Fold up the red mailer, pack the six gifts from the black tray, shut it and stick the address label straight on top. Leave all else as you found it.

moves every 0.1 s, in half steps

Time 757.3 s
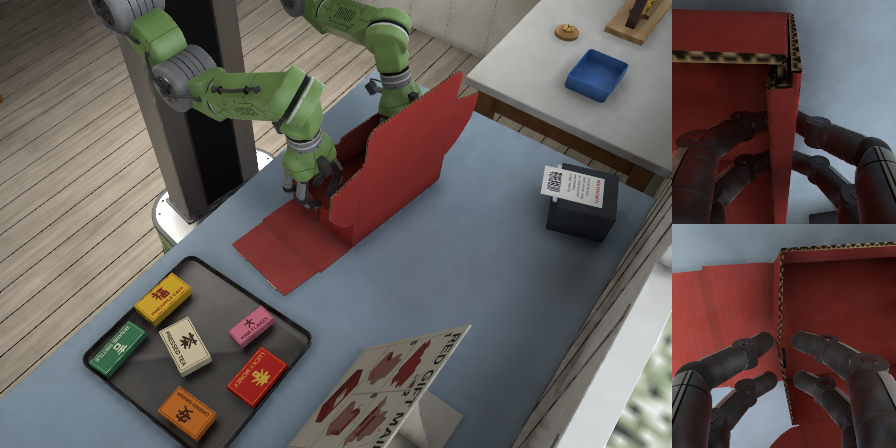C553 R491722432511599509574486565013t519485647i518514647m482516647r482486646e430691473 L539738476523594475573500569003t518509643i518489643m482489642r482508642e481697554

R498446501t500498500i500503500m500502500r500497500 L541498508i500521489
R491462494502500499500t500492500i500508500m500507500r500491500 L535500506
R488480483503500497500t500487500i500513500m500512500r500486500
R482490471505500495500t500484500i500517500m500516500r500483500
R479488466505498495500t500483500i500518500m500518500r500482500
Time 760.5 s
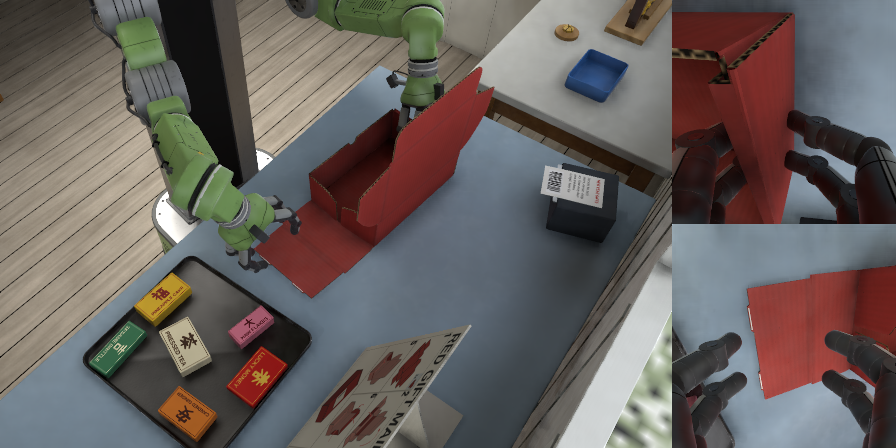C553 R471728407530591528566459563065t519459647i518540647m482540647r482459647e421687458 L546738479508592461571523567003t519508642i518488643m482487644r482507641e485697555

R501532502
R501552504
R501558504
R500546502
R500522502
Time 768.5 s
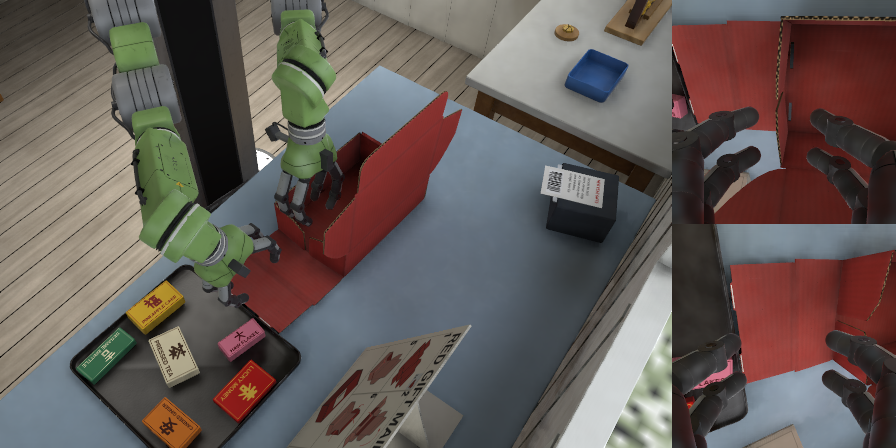C553 R464722387526591531560459569066t518459646i518541647m482541647r482459647e423674441 L488716416502598480565514574039t518528646i518472647m482472647r482528647e480674504

L483520484487496501500
hold
hold
R500498502
hold
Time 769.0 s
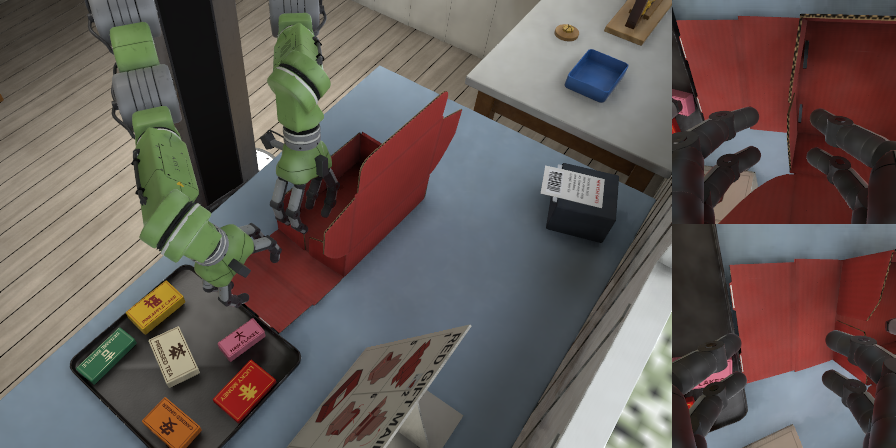C553 R465722387526591531560459569066t518459646i518541647m482541647r482459647e423674441 L487718414502597476564517575039t518528646i518472647m482472647r482528647e479676505

R500498502
L500498502
hold
R501496504
hold
R501498504
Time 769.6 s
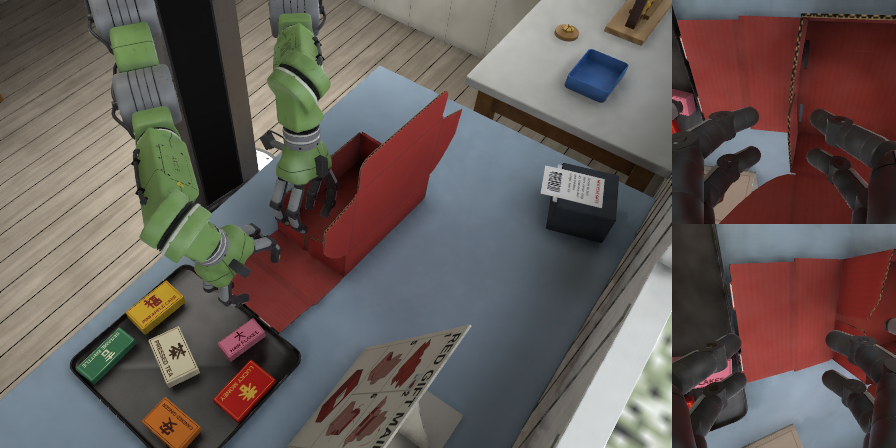C553 R465722387526591531560459569066t518459646i518541647m482541647r482459647e423674441 L487718414502597476564517575039t518528646i518472647m482472647r482528647e479676505

hold
hold
L500520502t500495500i500505500m500505500r500495500
L498544501
L497560503t500495500i500505500m500505500r500495500
L498560501t500495500i500505500m500505500r500495500
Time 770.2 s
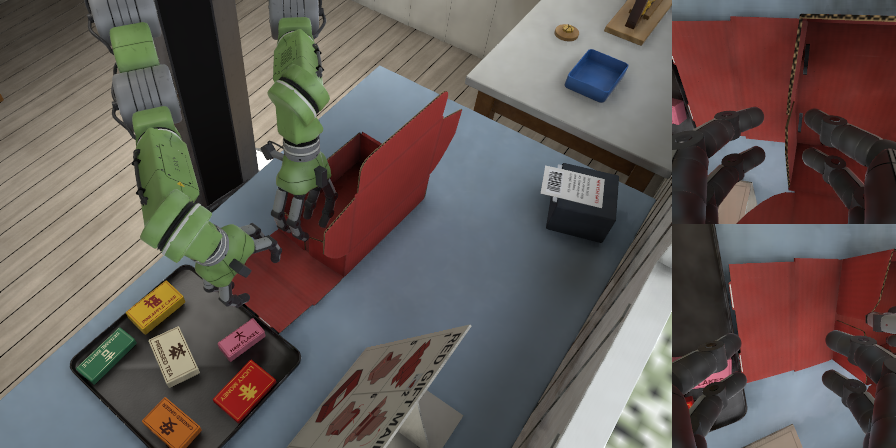C553 R465722387526591531560459569066t518459646i518541647m482541647r482459647e423674441 L487725414502597476564517575030t518523646i518477647m482477647r482524647e479678505

L498552501t500499500i500502500m500502500r500498500
L500538502t500495498i500509497m500509497r500491497
L499520504t500499500i500502500m500502500r500498500
Lt500494499i500508498m500508498r500492498
Lt500501501i500498501m500497501r500502501
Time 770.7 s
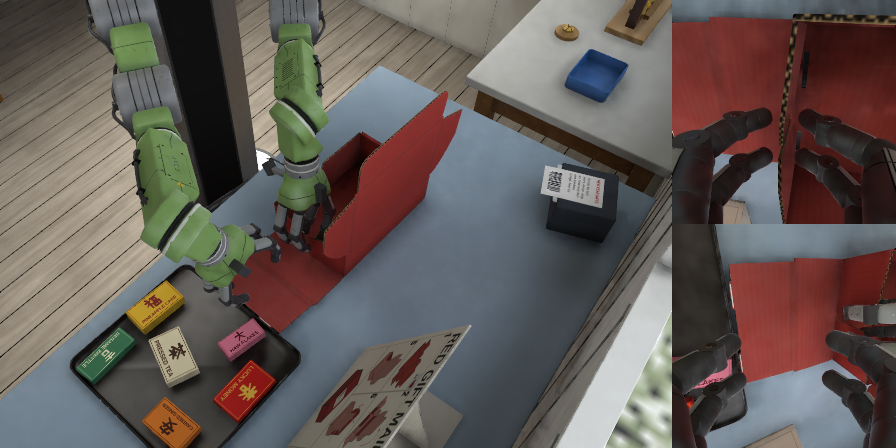C553 R465722387526591531560459569066t518459646i518541647m482541647r482459647e423674441 L486734414502597476564517575018t518518646i518483646m482484646r482517645e479680506

Lt500498499i500503499m500503499r500497499
Lt500500501i500499501m500499501r500501501
Lt500497501i500502501m500502501r500498501
Li500502501m500502501r500498501
Lt500496501i500504501m500504501r500497501
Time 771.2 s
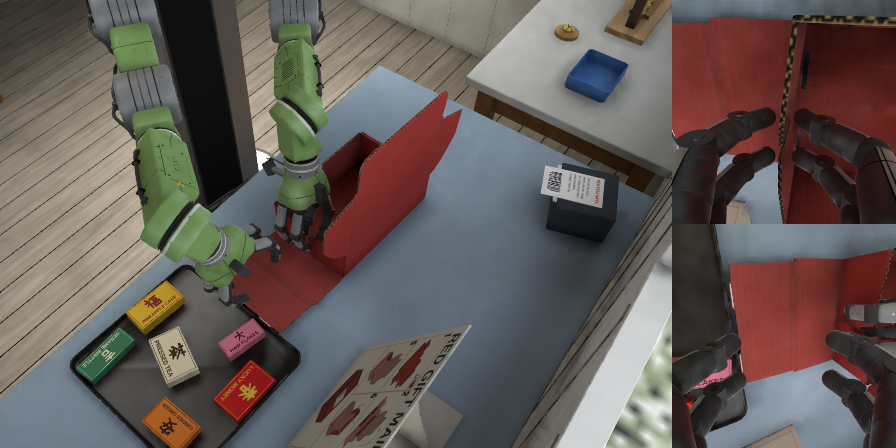C553 R465722387526591531560459569066t518459646i518541647m482541647r482459647e423674441 L486734414502597476564517575012t518514647i518486646m482486646r482515646e479680506

Lt500495500i500504500m500504500r500496500
Lt500494500i500505500m500505500r500495500
Lt500494500i500505500m500505500r500495500
Lt500494500i500505500m500505500r500495500
Lt500499500i500501500m500505500r500495500
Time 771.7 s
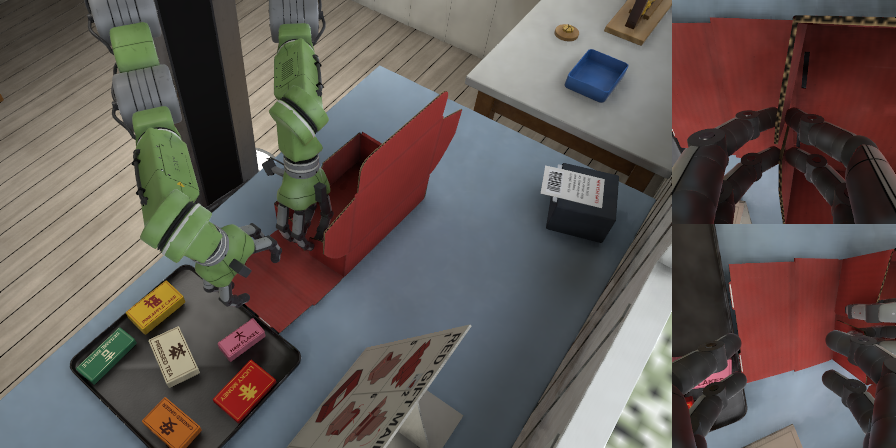C553 R465722387526591531560459569066t518459646i518541647m482541647r482459647e423674441 L486734414502597476564517575001t518507648i518490647m482492647r482509647e479680506

Lt500497499i500504499m500503499r500498499
Lt500492496i500512495m500510495r500491495
Lt500487494i500519491m500517491r500484492
Lt500485492i500521488m500519489r500480489
Li500521489r500481490
hold
Lm500518491r500482491
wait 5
L500496502
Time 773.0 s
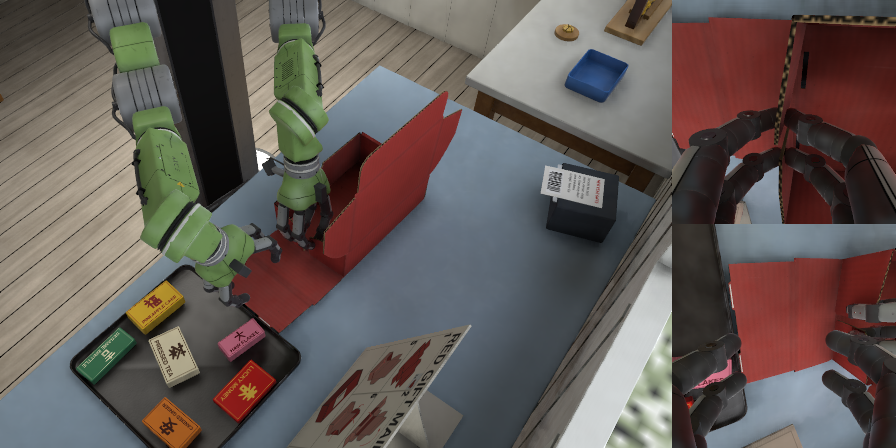C553 R465722387526591531560459569066t518459646i518541647m482541647r482459647e423674441 L486734414502597476564517575000t518506646i518492647m482494646r482507646e479680506

L500484502
L501474506
L507472522500504500500
R498498508 L515480541500506500500
R498504533500506500500 L520484552500508500500
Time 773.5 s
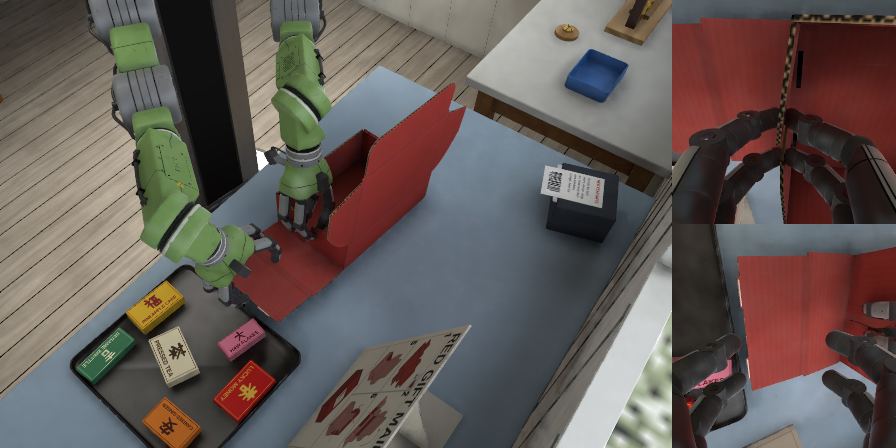C553 R465722387527591531560459569066t518459646i518541647m482541647r482459647e423674441 L488729417502597475566517573000t518505646i518492647m482494646r482507646e480681509

R496512559500510500500 L521486557500510500500
R495516571500514500500 L522486555500510500500
R495512565500512500500 L517488547502508500500
R497508540 L511492529
R499504514502502500500
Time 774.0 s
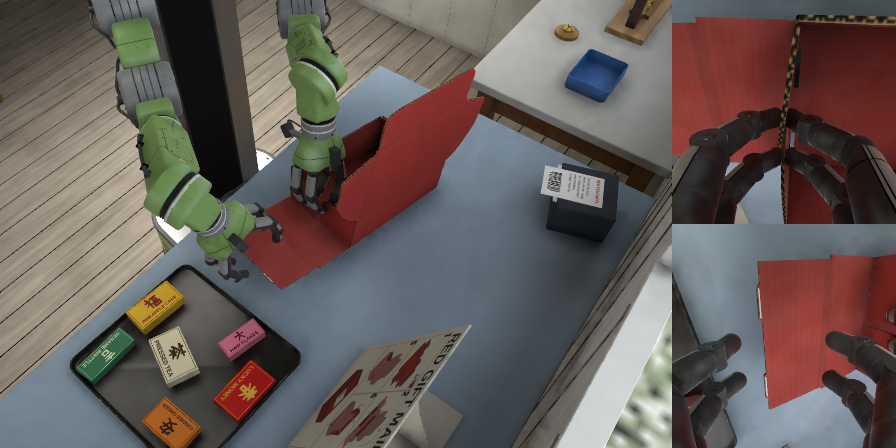C553 R464725401529592528566460564066t518459646i518541647m482541647r482459647e419684454 L492726429500597475571518568000t518506646i518492647m482494646r482507646e482686518

hold
hold
hold
hold
L500498508
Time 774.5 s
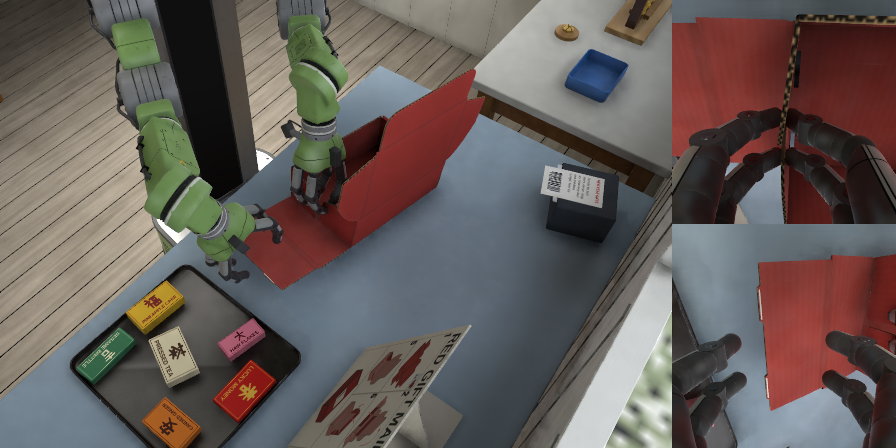C553 R464725401529591529566459563066t518459646i518541647m482541647r482459647e419683454 L492727429500597476571517569000t518506646i518492647m482494646r482507646e482686518

L501498506
L501498504
R500498502
hold
hold
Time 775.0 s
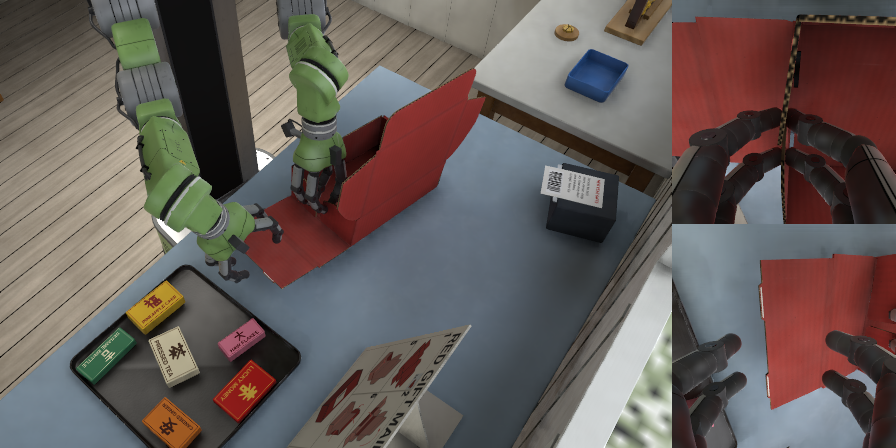C553 R464725401529591529566459563066t518459646i518541647m482541647r482459647e419683454 L492727429500597476571517569000t518506646i518492647m482494646r482507646e482686518

R501522504t500501501i500499500m500499500r500501500
R501548504t500505500i500493499m500493499r500507499
R501562504t500502500i500498500m500498500r500502500
R503558505t500503500i500496500m500496500r500504500
R511536513t500508499i500490499m500490499r500510499 L500502502
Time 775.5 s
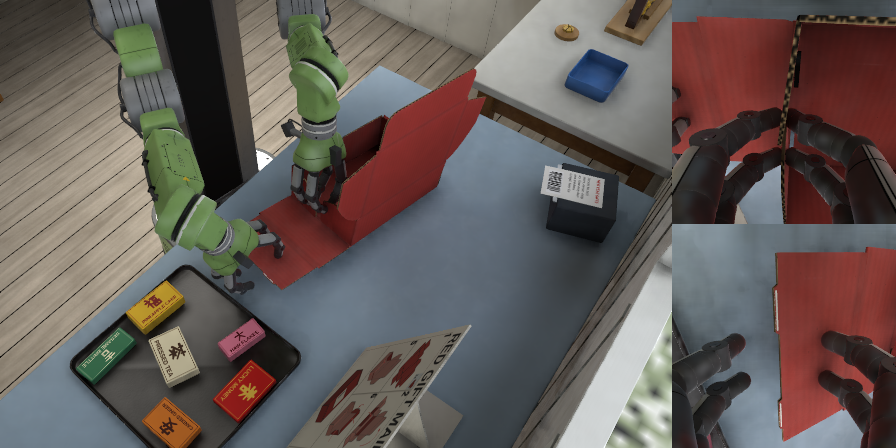C553 R465738401529591529566459563058t518463646i518536646m482536646r482464647e419688455 L492727429500597476571517569000t518506646i518492647m482494646r482507646e482686518

R521514524t500502500i500497500m500497500r500503500 L498506501
R526500529i500501500m500502500r500499500 L498506501
R526500531 L498508501
R519500523 L496514499
R515502516 L492520498
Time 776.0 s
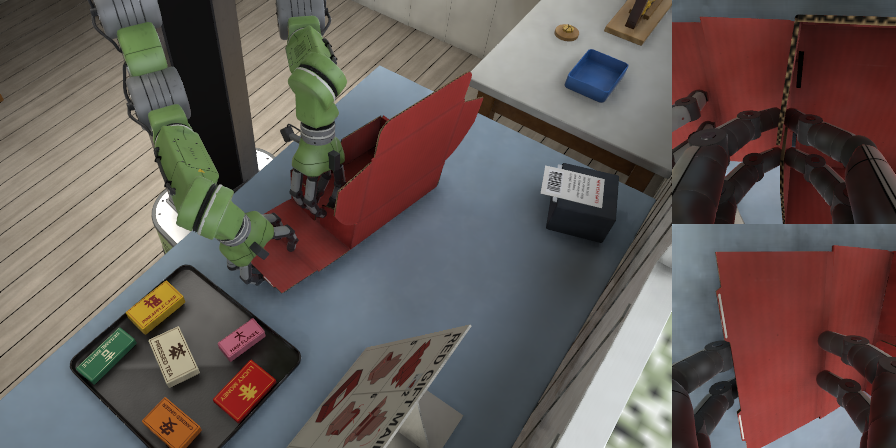C553 R470739407529591528566460563055t518464646i518535646m482536646r482465646e420691459 L492730429500597476571517569000t518506646i518492647m482494646r482507646e481687518

R509504513 L493522496
R507506512 L493520496t500490495i500516492m500514493r500486494
R504502509 L496512499t500497499i500506498m500505498r500495498
Lt500501500i500499500m500499500r500501500
Lt500501500i500499500m500499500r500501500
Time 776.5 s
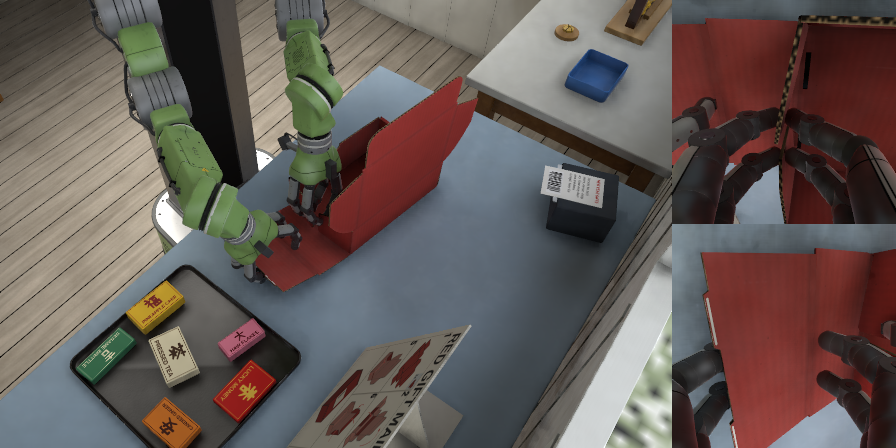C553 R472740409529591529566459563055t518464646i518535646m482536646r482465646e420691460 L491734428500597476571517569001t518507647i518490647m482492647r482509646e481687518

R501498502 Lt500501500i500498500m500499500r500502500
Rt501501500 Lt500502499i500498499m500498499
Lt500506499i500495499m500495499r500506499
Lt500511500i500490500m500489500r500511500
Lt500512500i500489500m500488500r500512500
Lm500491501r500508501
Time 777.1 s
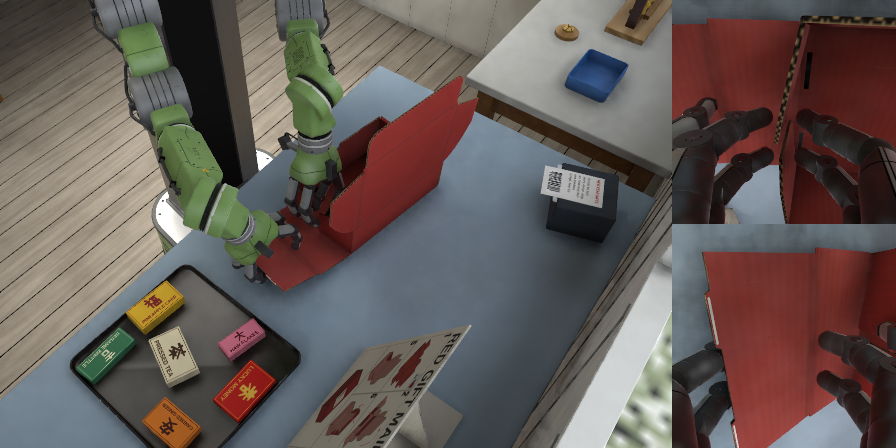C553 R472740408529591529566459563055t519464646i518535646m482536646r482465646e421691460 L491734428500597476571517569021t518519647i518481647m482482646r482519646e481688518

hold
Rt499501500
hold
Rt499501500
Rt500500501
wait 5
Rt500501499
hold
Rt500500499
L500500500
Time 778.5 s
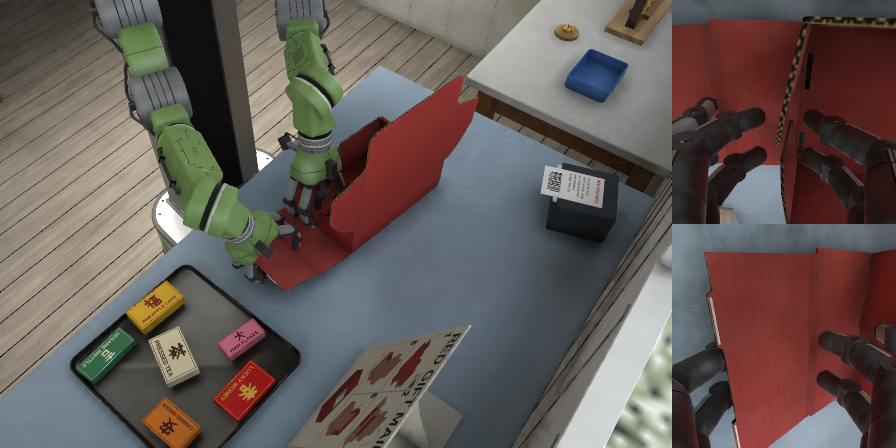C553 R472740408529591529566459563054t518465646i518535646m482536646r482465646e421691460 L491734428500597476571517569029t518522646i518477646m482478647r482522647e481688518

hold
L500498502
hold
L501492504
L501464502
L504434507t500503500i500497500m500497500r500503500
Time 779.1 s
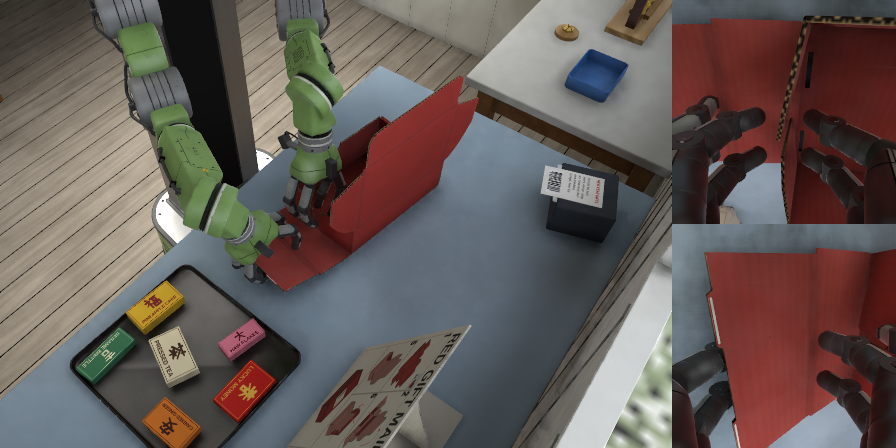C553 R472740408529591529566459563055t518464646i518535646m482536646r482465646e421691460 L491731428500597476571517569029t518522646i518477646m482478647r482522647e481687518

L527422531t500506500i500495500m500494500r500505500
L555434563504500499500t500505500m500495500r500505500
L582458588512500501500
L596484599520500501500
Rt500500501 L599506602527502500500
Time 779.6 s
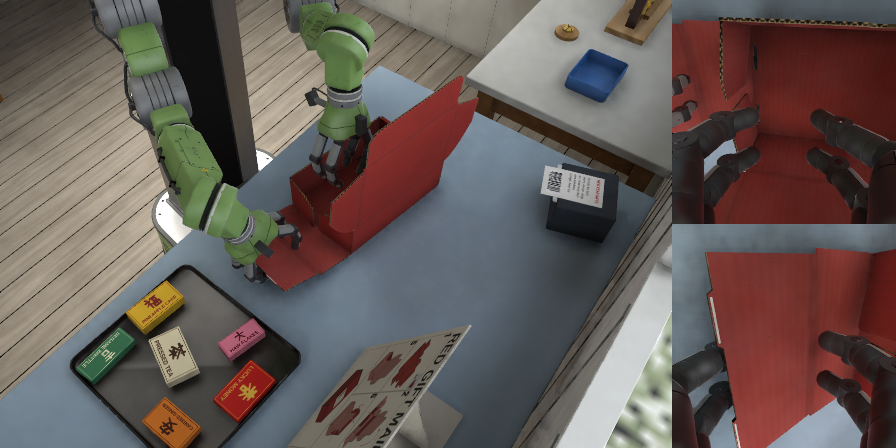C553 R472740409529591529566459563055t518464646i518535646m482536646r482465646e420691460 L506718443500598482571513569039t518528646i518472646m482472647r482528647e486685524

L592524596529502499500
L561562564525502500500
L527598531519500498500
L508600510513500499500
L501578504
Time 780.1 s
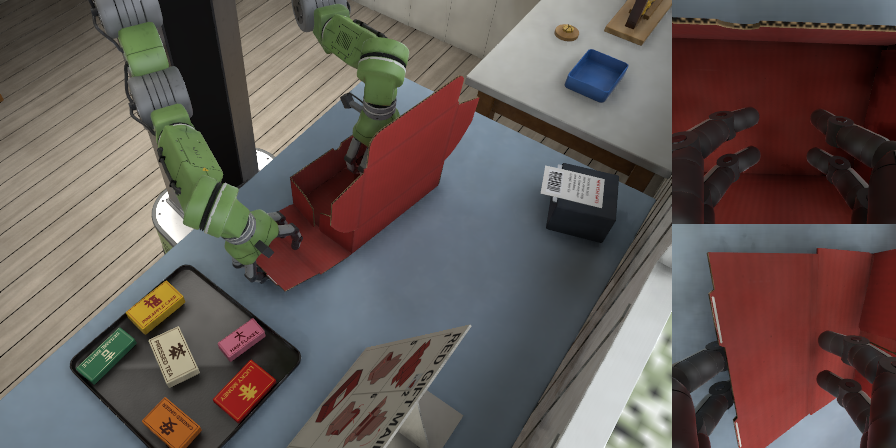C553 R472740408529591528566459563055t518464647i518535646m482536646r482465646e420691460 L519734457500600500572500570039t518528646i518472646m482472647r482528647e490688527

Rt500500499 L500542502
hold
hold
L499500504
L499502504
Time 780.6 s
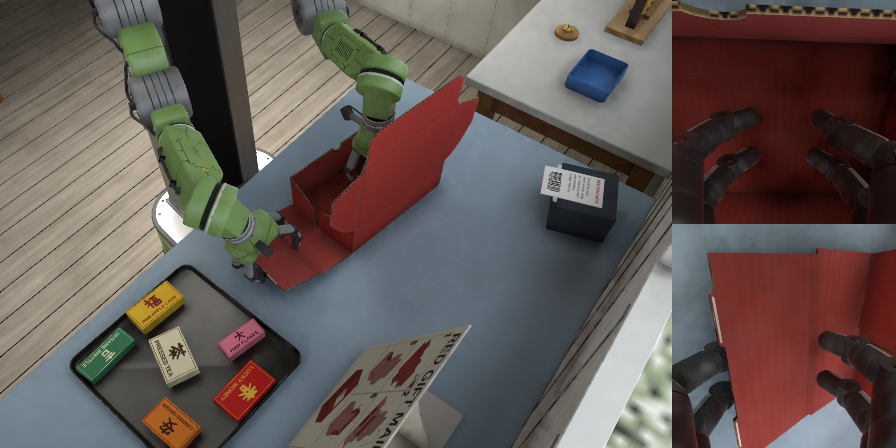C553 R472740409529591528566459563055t518464646i518535646m482536646r482465646e420691460 L519740457500600500572500570039t518528646i518472646m482472647r482528647e490689527

L499512504
R501496504t500497500i500504500m500503500r500496500 L501522502
R507484512500498500500t500494500i500506500m500505500r500494500 L501528502
R516470520 L501526504
R518456521t500497500 L501518506
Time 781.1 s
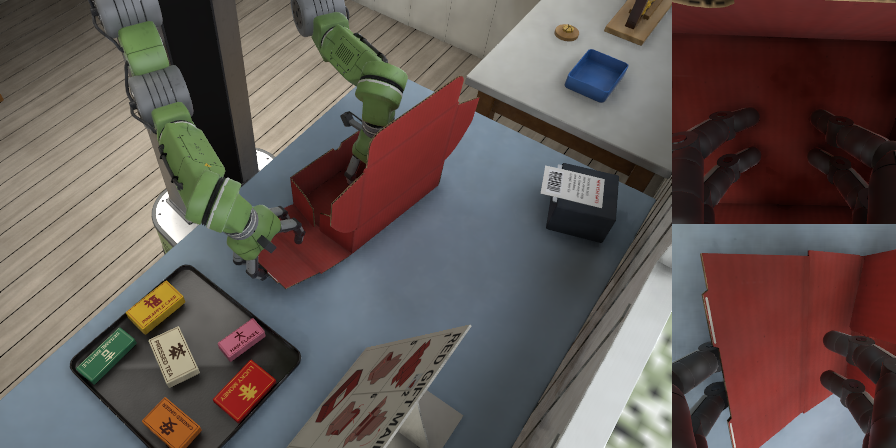C553 R473737410529591529565459564066t518458646i518540646m482539646r482460646e421691461 L519744457500600500572500570039t518528646i518473646m482473646r482528646e490690528

R517446516 L501518506
R523430522
R534416531e513466505 Le500506502
R544418539e516456512 Lt500500501m500499501r500499501e497498505
R548428547t500501500 Li500499502m500498501
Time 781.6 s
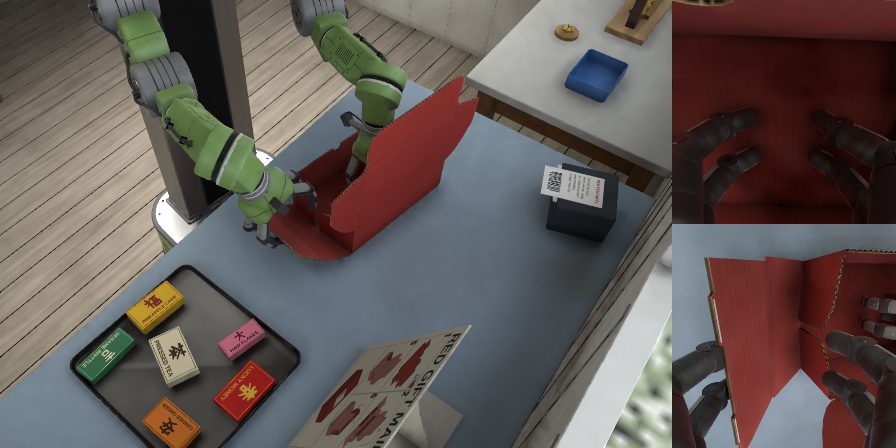C553 R480719417529591528566459564068t518457646i518541646m482540646r482458646e424684462 L519744457501600499572500570039t518528646i518473646m482473646r482528646e490690528

R553442554t500502500
R558452557
R564464561r500502500
R562468560
R540440538
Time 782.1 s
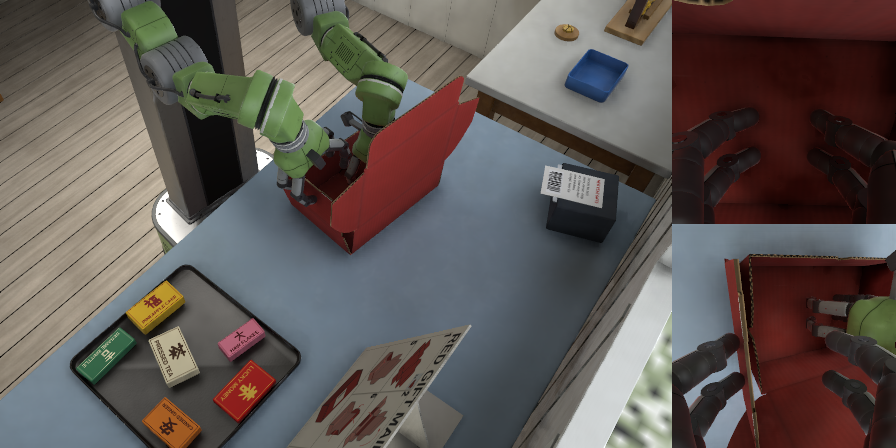C553 R495708431529592528566460564067t518458646i518541646m482540646r482458646e430681466 L520744457500600500571500570039t518527647i518473646m482473646r482528646e490690527

R512414511t500502500r500502500 Lr500499501
R472436473r500503500 Lm500498501
R438482440500500500500t500501500r500502500 Li500499501
R414510413r500500501
R404518401t500499500r500499500
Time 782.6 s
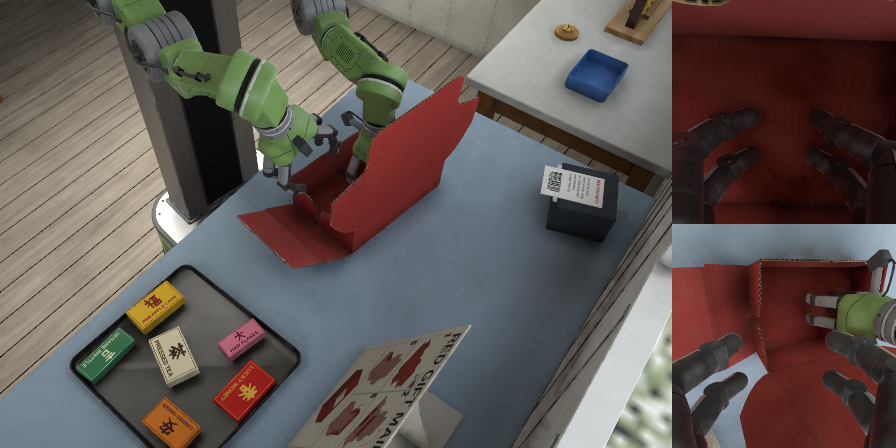C553 R486697423529591528565459564065t518460646i518541646m482540646r482460647e426667464 L520744457500600499571500570039t518527647i518472647m482472647r482528647e490690527

R403526401498500501500 Lt500502500m500498500
R405540405497500503500
R414566413e473490465 Le499506504
R427590427497500503500
R446606444
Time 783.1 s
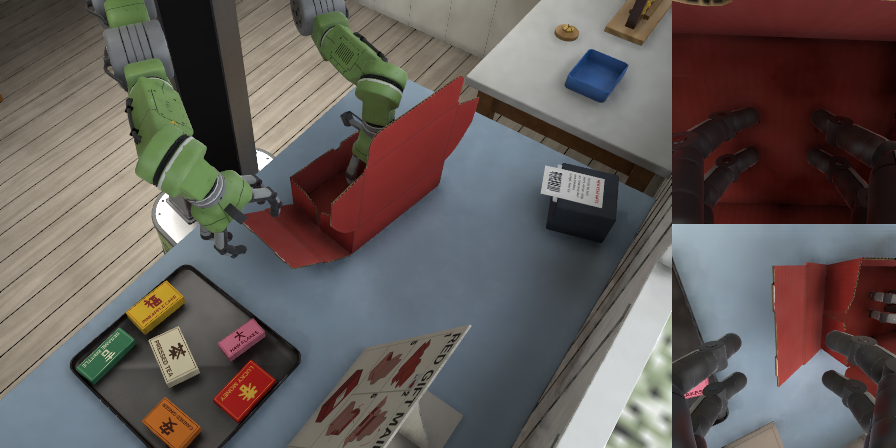C553 R463711400528592529566460564066t518459646i518541646m482540646r482459647e419664454 L520744457500600499571500570040t518528647i518472646m482472647r482528647e490690527

R464608463 Lr500499500
R485592484495502503500 Lt501500500
R500572500
R507540506
R505516503
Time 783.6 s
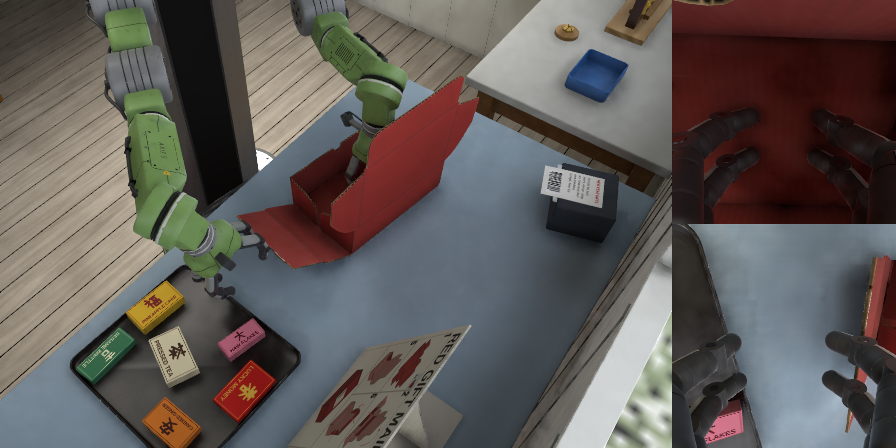C553 R458731396527592527567462564066t518459646i518541646m482540646r482459647e418674452 L520744457500600500572500570040t519528647i518473646m482472646r482528646e490690527

R504500501498500500500 Li500498502
Lt500499500m500499501
R502502500
R500512500 Lr500498501
R503514505 Lt499499500
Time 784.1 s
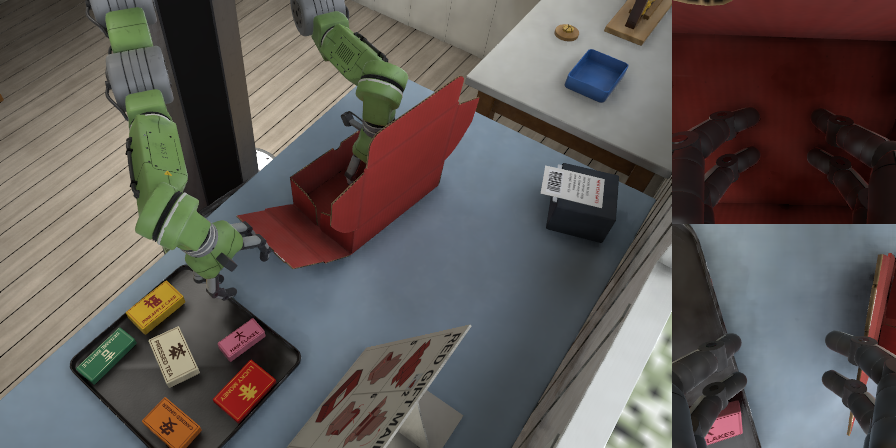C553 R458733396527593526566462565066t518459646i518541646m482540646r482459647e418675452 L520744457500600499572501570039t519528647i518473647m482472647r482528646e490690527

R520480521 Li500497501
R542440541
R558426557
R567434565
R570450568i500501501m500501501
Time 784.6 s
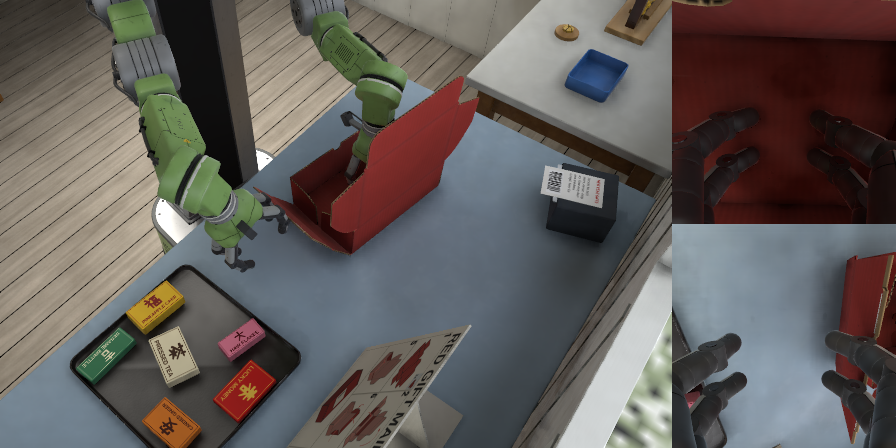C553 R468721406527593526567463565066t518459646i518540646m482540646r482459647e420673459 L520744457500600499572500570038t518527646i518472646m482472647r482528647e490690528

R572462569 Lt500501500
R573472573
R575476574 Lt501501500
R563490562
R550506549m500501499
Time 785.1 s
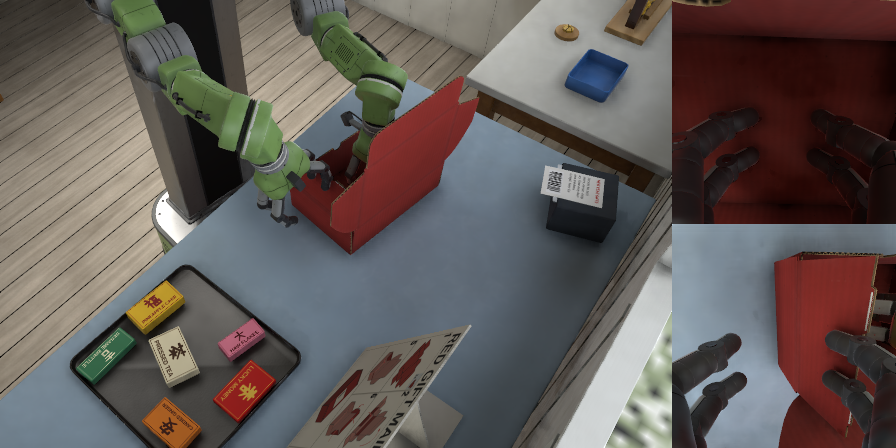C553 R486714423527593526567463565066t518459646i518541647m482541647r482459647e425674467 L520744457500600499572500570040t519528646i518472646m482472647r482528647e490690528

R538522538500500500500
R535528533498500501500i500500499m500500499r500501500 Lm500500501
R530538530497500503500t500501500 Lt499500500
R526542527497500503500t500503500i500499500m500498500r500502500
R518548519497500503500t500504500i500494500m500494501r500506500 Lm500501500
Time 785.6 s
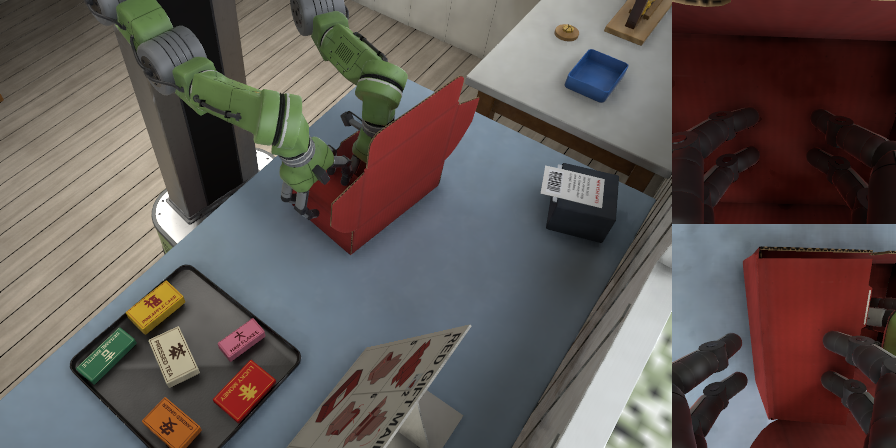C553 R495721431525594525567465565063t518460646i518538646m482539646r482460647e428679470 L520744457500600499572500570039t518528646i518472646m482472647r482528647e490690528

R511546513495500503500t500510499i500485498m500485499r500515498
R505536505492500506500t500518496i500473494m500474494r500526494
R503520503492500508500t500520495i500473492m500472492r500527492 Lm500501500
R503512503492500508500t500496501i500509502m500508502r500495502 Lt501500500
R507512506491500510500t500494503i500518506m500518506r500493504 Li500497502
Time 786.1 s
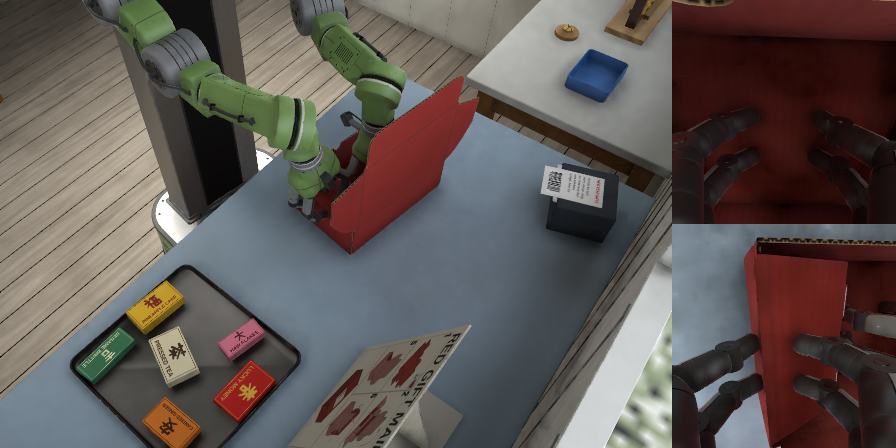C553 R495728432520596519569473567026t518474644i518516642m482516642r482475644e429682472 L519744457501600499572500570039t518528646i518473646m482472647r482528647e490690528

R506514508489500512500t500492503i500522506m500522506r500491504 Li500496502
R505512505487498511500t500500501i500507501r500498501
R502510500489500512500i500496499m500501500r500503499 Lt499500500
R500512498489500512500t500511497i500482496m500482496r500516496
R499514498489500510500t500514496i500475494m500474493r500521494
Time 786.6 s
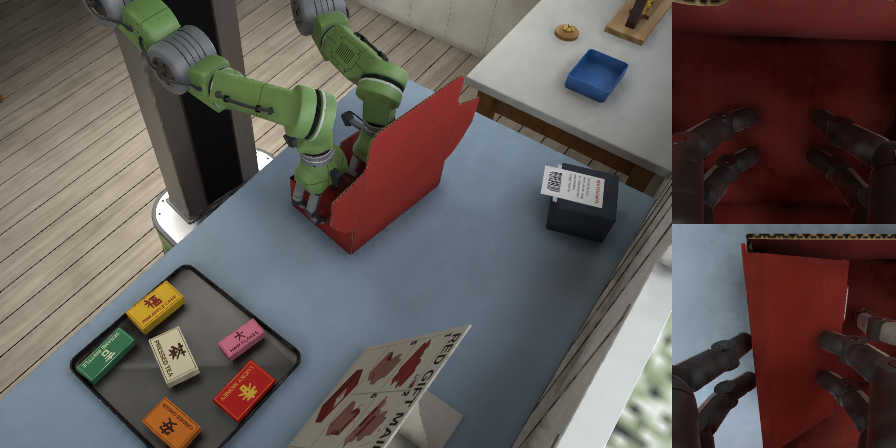C553 R496731433510599510571486569046t518470647i518532647m482532647r482470647e431681474 L520744457500600499572500570040t518528646i518472647m482472647r482527647e490690527

R498514500489500510500t500507498i500486497m500487497r500512497
R500514502491500510500i500495499m500498500
R501514502494498509500t500503500i500498500m500501501r500508499 Lr500499500
R500518500494498507500t500504499i500497499m500499500r500509498
R500518500494500507500t500505499i500496500m500497500r500510498
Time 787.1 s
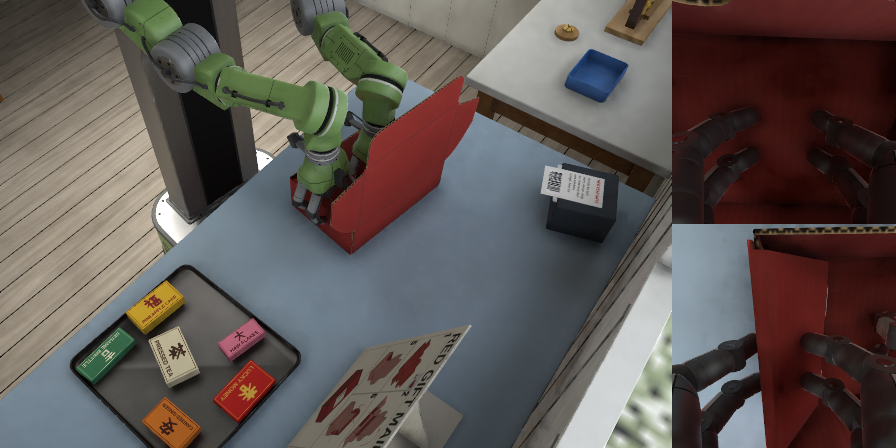C553 R495734432502600502572497570028t518476645i518520644m482520644r482477645e432681475 L520744457500600499572500570039t518528646i518472647m482472647r482528646e490690527

R498518500t500505498i500495499m500496499r500511497
R498516500t500505499i500495499m500495499r500511497
R498516500t500505499i500495499m500495499r500511497 Lt501500500
R498514500t500505499i500495499m500495499r500511497 Li500496502
R496512499t500511497i500488497m500489497r500518495
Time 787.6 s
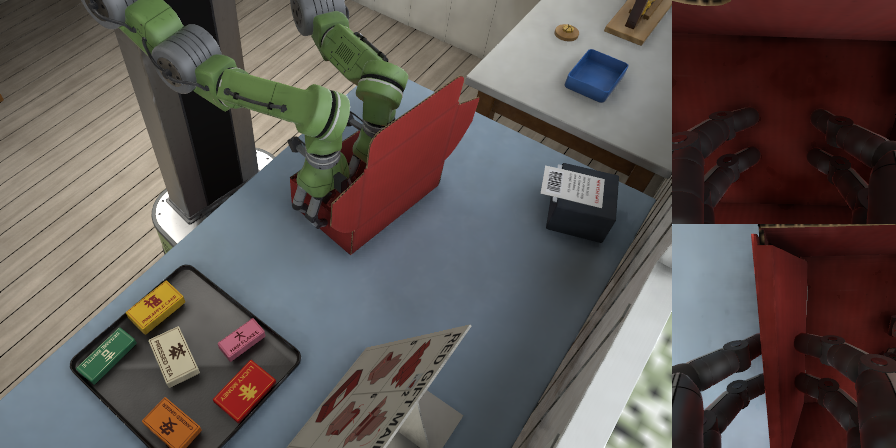C553 R495736431501600500572500569018t518482644i518515643m482515643r482482643e433682475 L520744457500600499572501570039t519528646i518472647m482472647r482528646e490690527

R496510499t500512497i500487497m500488497r500518495
R495510497i500486496m500486496r500519494 Lr500499501
R495508497t500511496i500484495m500485495r500519493
R495510497t500511495i500482493m500483493r500520492
R495510497t500512495i500480492m500481492r500521491
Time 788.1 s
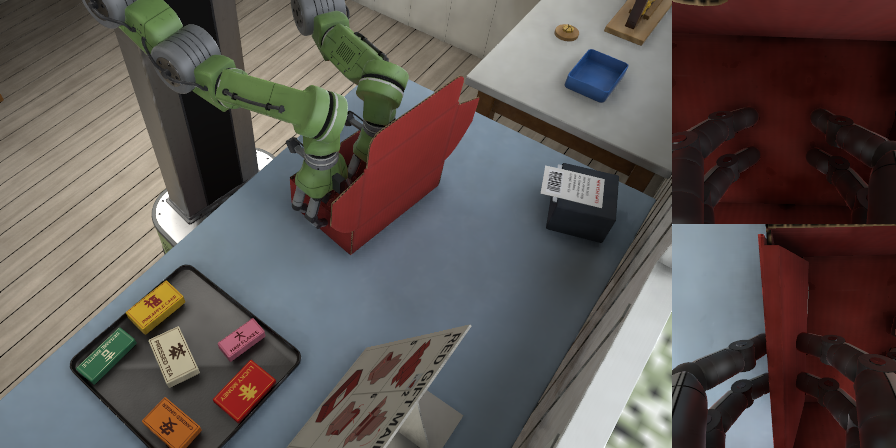C553 R494736430501600500572499569015t518485644i518516644m482516644r482485644e432682475 L520744457500600499572501570040t519528646i518472647m482472647r482527646e490690527

Ri500479491m500480491
Rt500513494i500478491m500479491r500522490
Rt500514494i500477490m500478491r500523489
Rt500514493i500476489m500477490r500524488 Li500497501
Rt500515492i500475488m500476489r500526487
Rt500516492i500474488m500475489 Lr500501501
Rt500517492i500473487m500474488r500527486
Rt500517491i500472486m500473487r500528485 Lt499500500
hold
Li500498502
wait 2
R495508497 Lr500502501
hold
